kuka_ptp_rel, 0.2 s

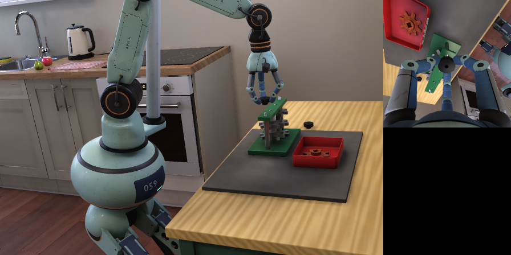R joints -31 7 103 -7 61 -153, 371 213 206, 0 0 -100, -99 -12 0, 30, tips 0 -24 146, 19 11 146, -20 11 146. Torso joints 161. Base. Camera 1054 -973 587, -61 73 -31, 79 60 -12

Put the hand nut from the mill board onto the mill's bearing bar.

PTP_REL {A1 -0.71, A2 0.43, A3 0.14, A4 -0.18, A5 -0.49, A6 -6.55}
GRIP(15.3)
